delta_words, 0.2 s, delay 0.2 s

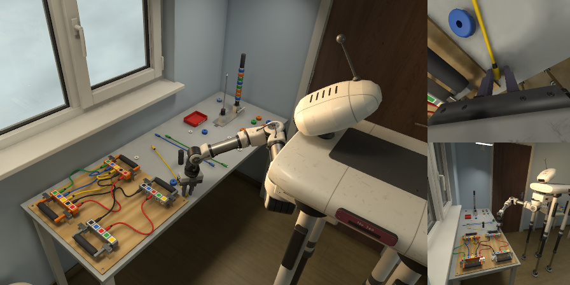R -44 1140 1120, -13 99 -6, 90 15 41, 24. Base. Camera 1155, 4 60 80, 100 -7 0

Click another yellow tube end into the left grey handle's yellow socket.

R right 9 away 5 open 1 B500500500
